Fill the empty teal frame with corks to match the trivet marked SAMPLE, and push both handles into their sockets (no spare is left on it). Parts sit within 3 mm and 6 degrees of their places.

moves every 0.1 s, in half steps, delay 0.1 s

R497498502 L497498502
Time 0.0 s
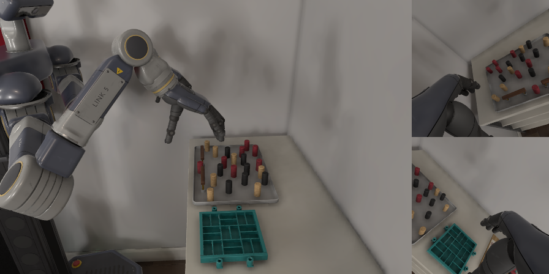C527 R490577398500600500597500522096t515488623i521606624m504606625r487607622l472604602e424575348 L466589502500600500402500478096t515512623i521394624m504394625r487393622l472396602e402584452

B503497496
B512488487
B524477475
B533468465
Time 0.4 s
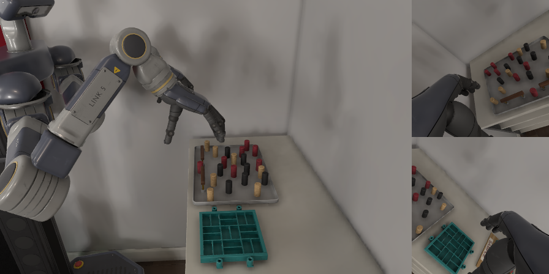C527 R492576391500600500598500518096t515488623i521606624m504606625r487607622l472604602e426575341 L472588495500600500402500482096t515512623i521394624m504394625r487393622l472396602e408583446

B538463459
B538462458
B535465462
L487496505 B527473470
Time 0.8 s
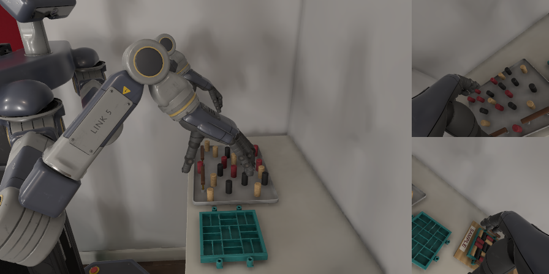C527 R504578363499600501600501507096t515488623i521606624m504606625r487607622l472604602e430575326 L496590469499600501400499493096t515512623i521394624m504394625r487393622l472396602e422583432

B517483481
B506494492
hold
hold
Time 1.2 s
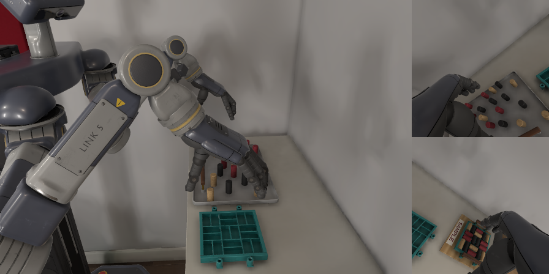C527 R505577351500600501600500502096t515488623i521606624m504606625r487607622l472604602e431575315 L503589457500600501400500498096t515512623i521394624m504394625r487393622l472396602e430583421

hold
hold
hold
hold
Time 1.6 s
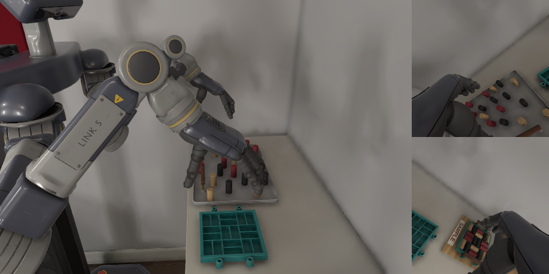C527 R505577352500600500600500503096t515488623i521606624m504606625r487607622l472604602e431575315 L502589458500600501400500498096t515512623i521394624m504394625r487393622l472396602e430584422

hold
hold
hold
hold
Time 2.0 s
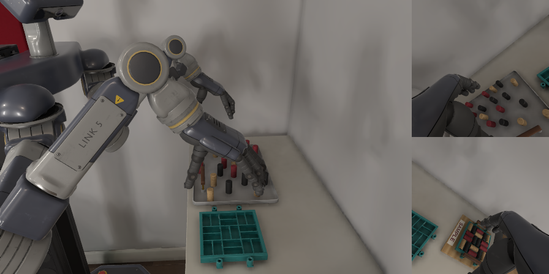C527 R505577352500600500600500503096t515488623i521606624m504606625r487607622l472604602e431575315 L502589458500600500400500498096t515512623i521394624m504394625r487393622l472396602e430584422

Ri499500500m500491500r500498500
Ri497500500m500470494r500475500l501490505
Ri495500500m501448474r501445484l504460505
Ri495500500m502450454r502441458l507438483
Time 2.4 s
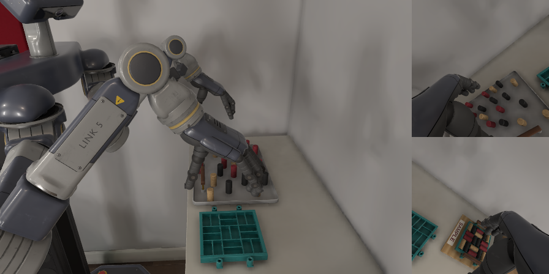C527 R505577352500600500600500503092t515488623i519606624m504584622r487590622l472598606e431575315 L502589458500600500400500498096t515512623i521394624m504394625r487393622l472396602e430584422

Rm502471458r502463446l506449456
Rr501488463l503477457
Rl500498474
Rm500500498r500501497l500500494
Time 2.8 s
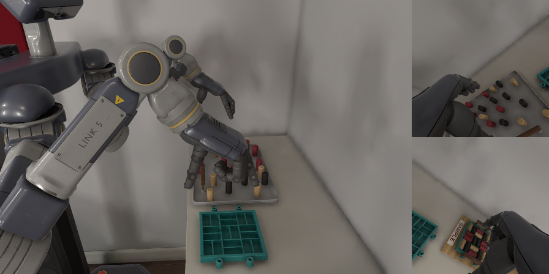C527 R505577352500600500600500503072t515488623i515605624m506544576r490540568l479538566e431575315 L502589458500600500400500498096t515512623i521394624m504394625r487393622l472396602e430584422

Rt500501500i500498501m500500499r501501499l500501496
Rt500509502i500485502 L499498505
R498500504t500513501i500483501r500500499 L498494508
R499506514503500501500t500515501i500487500 L497486523501502497500
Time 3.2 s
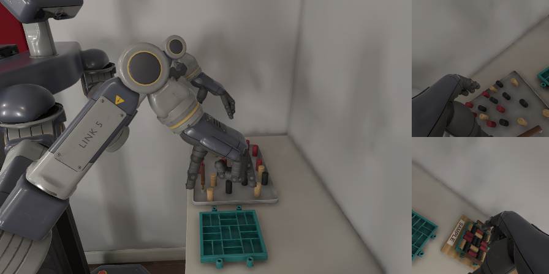C527 R505577352500600500600500503057t515496625i515592626m506544575r490541566l478539560e431575315 L502589459500600500400500498096t515512623i521394624m504394625r487393622l472396602e430583422

R500512532507500500500t500511500i500490500 L499474542503502494500
R504524558513500499500t500511500i500487500 L501462562504502491500
R507540584519498501500t500512500i500488500 L502452575503504489500
R510552596522498501500t500511500i500488500e529544518 L502446582504504486500e550448526
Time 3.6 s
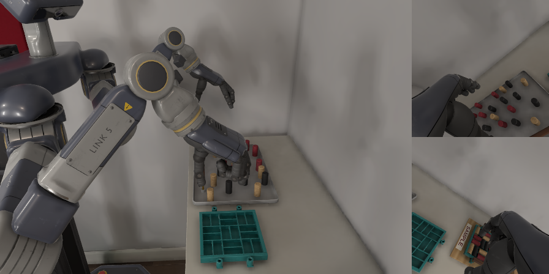C527 R506582361500600508600500503038t515509625i515579625m506544575r490540566l478539559e433578316 L503582469505600503400505499096t515512623i521394624m504394625r487393622l472396602e435580424

R510562601523500500500t500510500i500495500e524550521 L501446585505504488500e553444527
R509568602523500500500t500509500i500495500e524560525 L500444583505504488500e550438533
R507572603523498500500t500499500e523566531 L499442582505506488500e545432536
R509576602523500500500t500508498i501486497m500500498r500500499l501500499e519570535 L499444582505506488500e551444547
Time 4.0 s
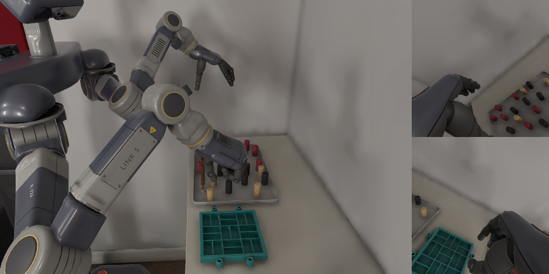C527 R509596384498597525600501504021t515521625i515571625m506544574r490540566l478539559e439589321 L504570487515599505401514503096t515512623i521394624m504394625r487393622l472396602e447567430

R511578602523500500500t500504500i500498500m500500499r500500501l501500500e514572540 L500444583505504485500e560464562
R510578603523500500500t501510498i501493498r500500499e510572545 L500444583505504485500e560472571
R509576602523500500500t501517496i502487496m500500497r500500497l500500498e507570547 L499444582505504488500e555466574
R509574602525498499500t499499501i499504501m500500501r500500501l500500501e503568549 L497448574503504489500e542464568
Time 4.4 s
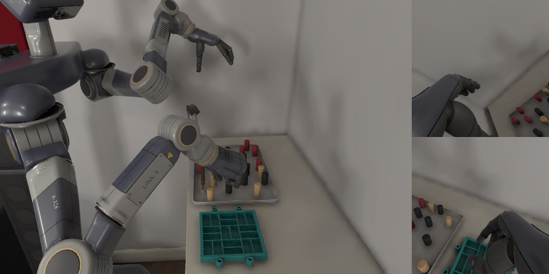C527 R512615410497590544600501504005t516531623i517559623m506544573r490540565l479539559e443608332 L505556507525596508403525508096t515512623i521394624m504394625r487393622l472396602e462555447

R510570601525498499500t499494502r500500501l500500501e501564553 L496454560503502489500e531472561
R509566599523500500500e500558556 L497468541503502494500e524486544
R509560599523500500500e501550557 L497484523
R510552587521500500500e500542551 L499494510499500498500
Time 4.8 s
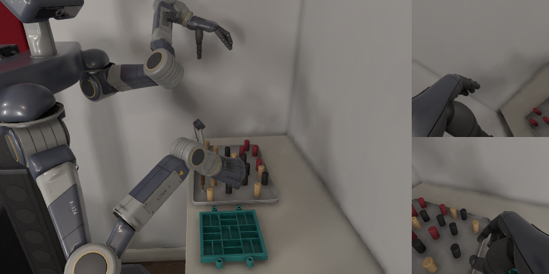C527 R514628430496581558600500505015t515526625i515568625m506544574r490540566l479539560e443619341 L505549516530595510405529511096t515512623i521394624m504394625r487393622l472396602e467551456

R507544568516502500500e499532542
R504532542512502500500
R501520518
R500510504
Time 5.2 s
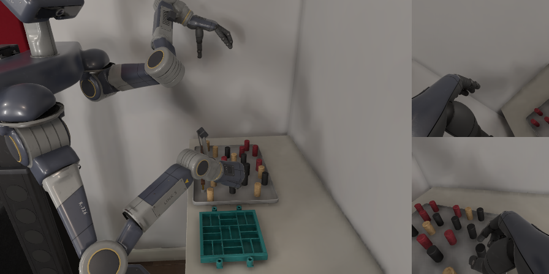C527 R515637443496574567600500505015t515525625i515568626m506544574r490540566l479539560e443626350 L506549517531595509405530510096t515512623i521394624m504394625r487393622l472396602e467550457

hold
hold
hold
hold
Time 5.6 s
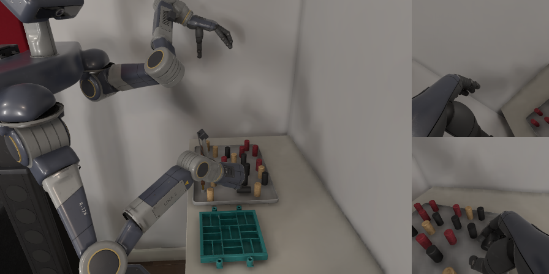C527 R515638444497574567600500505015t515525625i515568626m506544574r490540566l479539560e442627351 L505549517531595509405530510096t515512623i521394624m504394625r487393622l472396602e467550457

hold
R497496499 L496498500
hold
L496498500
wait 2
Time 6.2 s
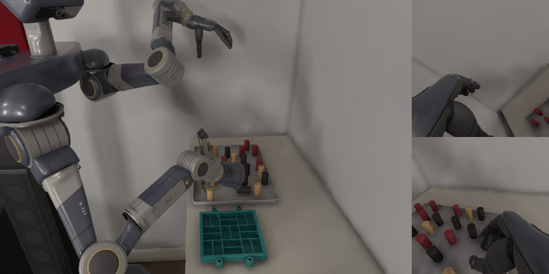C527 R515637443497574567600500505015t515525625i515568626m506544574r490540566l479539560e442627351 L505549517531595509405530510096t515512623i521394624m504394625r487393622l472396602e467550457

R498494501
R498488501499498498500
R498484501494494494500
R501482502488488488500t500499500i500501500
R505484504481480479500
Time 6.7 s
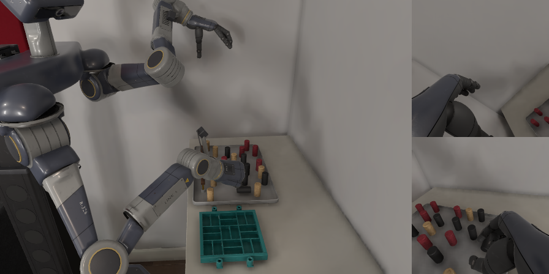C527 R516635443497577564600497508015t515525625i515568626m506544574r490540566l479539560e445624350 L505549517531595509405530510096t515512623i521394624m504394625r487393622l472396602e467550457

R508490505474474471500
R508494505470470469500
R506496506470468469500e531460486
R506496506472470468500e529460486
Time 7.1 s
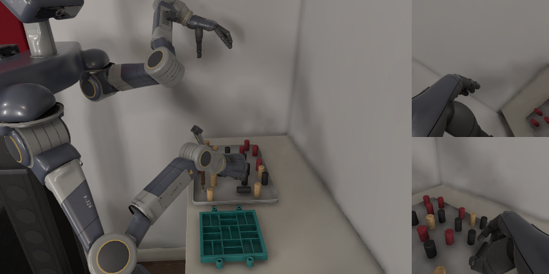C527 R517634444502587550595483527016t515525625i515569626m506544574r490540566l479539560e450619348 L505549517531595509405530510096t515512623i521394624m504394625r487393622l472396602e467550457

R505498504471470466500
R505498504469470467500
R505498504470470469500
R506498506470470469500
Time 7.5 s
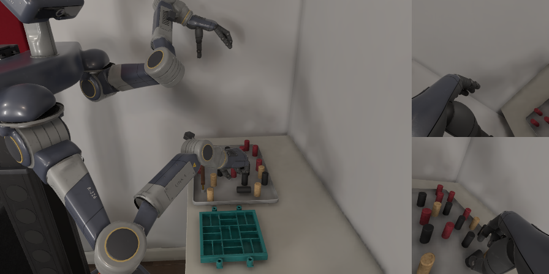C527 R520634444517594528577469557017t515525625i515569626m506544574r490540566l479539560e457608345 L505549517531595509405530510096t515512623i521394624m504394625r487393622l472396602e467550457

R505498504470470469500
R505500504470468469500
R505500504470468469500
R505500504472470468500e520458498
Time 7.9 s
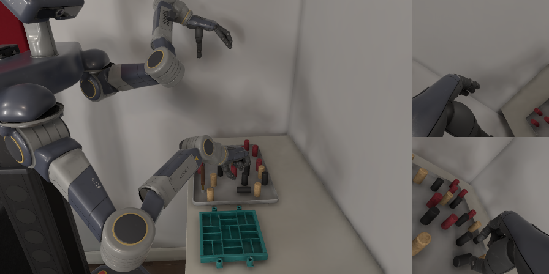C527 R522634444532594514556469577017t515525625i515569626m506544574r490540566l479539560e461602345 L505549517531595509405530510096t515512623i521394624m504394625r487393622l472396602e467550457

R504500502472470468500
R504502502470470469500
R504504502470470469500
R504510502470470469500
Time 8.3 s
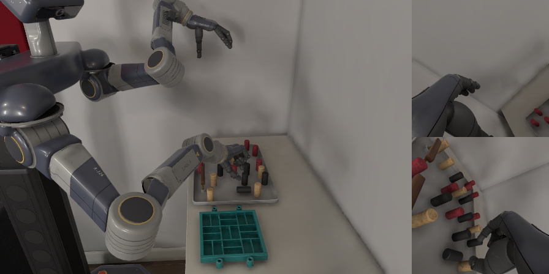C527 R524634444552585504529478593017t515525625i515569626m506544574r490540566l479539560e465593345 L505549517531595509405530510096t515512623i521394624m504394625r487393622l472396602e467550457

R504520502472470468500
R504530502476474475500
R501536502482482481500
R500532500490490487500
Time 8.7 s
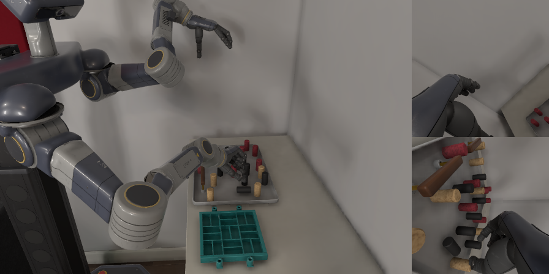C527 R527639445571570500503497600017t515525625i515569626m506544574r490540566l479539560e467590346 L505549517531595509405530510096t515512623i521394624m504394625r487393622l472396602e467550457

R496524500
R497510499
hold
hold
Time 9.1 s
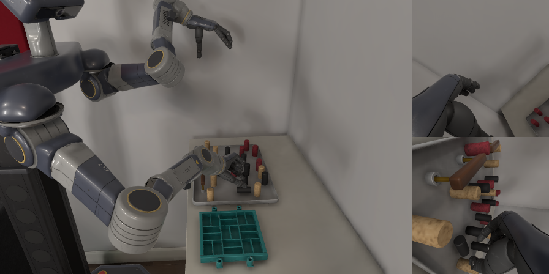C527 R527643445574568500500500600017t515525625i515569626m506544574r490540566l479539560e466592346 L505549517531595509405530510096t515512623i521394624m504394625r487393622l472396602e467550457

R498512501498500501500
R498524501
R497528499
R497526499
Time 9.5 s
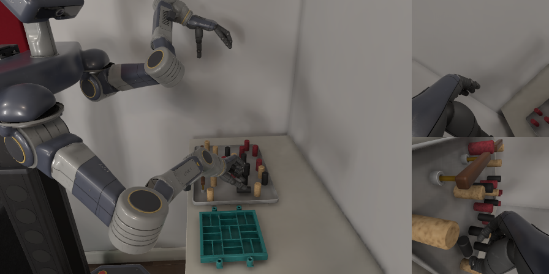C527 R527646445573568500500500600017t515525625i515569626m506544574r490540566l479539560e466595347 L505549517531595509405530510096t515512623i521394624m504394625r487393622l472396602e467550457

R497518499
R498510501t500505500i500495500
R498504501t500506500
R498502501t500506500i500494500
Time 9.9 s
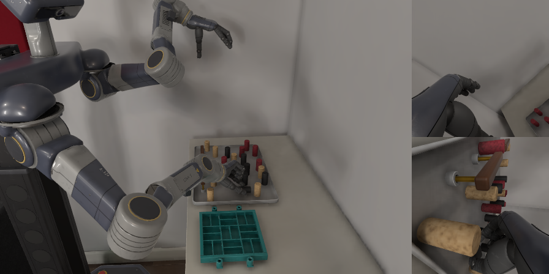C527 R527650445573568500500500600013t515527625i515567626m506544574r490540566l479539560e465597347 L505549517531595509405530510096t515512623i521394624m504394625r487393622l472396602e467550457

Rt500505500i500494500
Rt500501499i500498499
Rt501505498i501494498m500500499r500500499l500500499
Rt501508498i501493498m500500497r500500497l500500497
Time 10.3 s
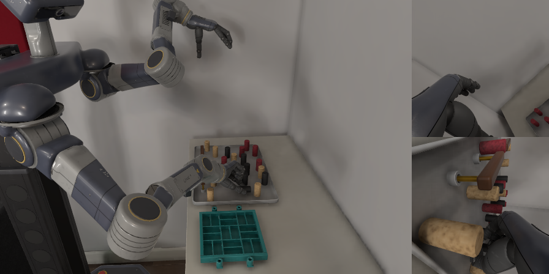C527 R527650445573568500500500600009t515530624i515563625m506544574r490540566l479539559e465597347 L505549517531595509405530510096t515512623i521394624m504394625r487393622l472396602e467550457

Rt501508498l501500497
Rm500500497r500500497
R497496499i501493498m500500497r500500497l501501498
R497484499m500500497l500500498
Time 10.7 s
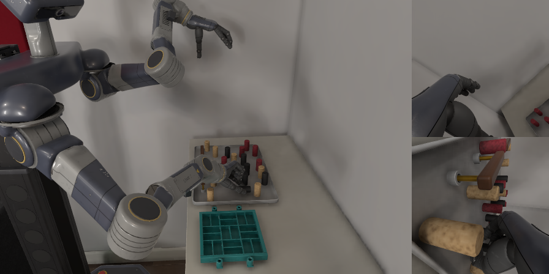C527 R527650445573568500500500600008t515531624i515563626m507544571r490540563l479539557e465597347 L505549517531595509405530510096t515512623i521394624m504394625r487393622l472396602e467550457

R497468499500502500500m500500497r500500497l500500498e510472497
R495452491500512500500m500500497l500500498
R492446479500522500500
R488460463500536500500m500500497r500501498l500501498
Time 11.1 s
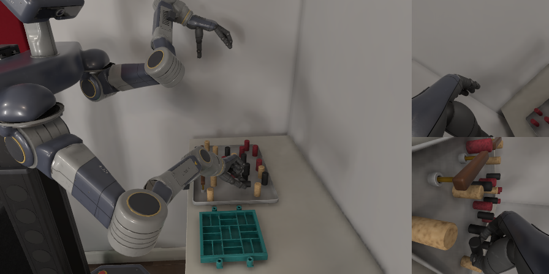C527 R526641442573568494508500600008t515531624i515563625m507544567r490540559l479540554e465594346 L505549517531595509405530510096t515512623i521394624m504394625r487393622l472396602e467550457

R487478450501550502500
R486488445501556502500e485548514
R488496444500558500500r500502499e492538518
R488500444500558500500e495534524
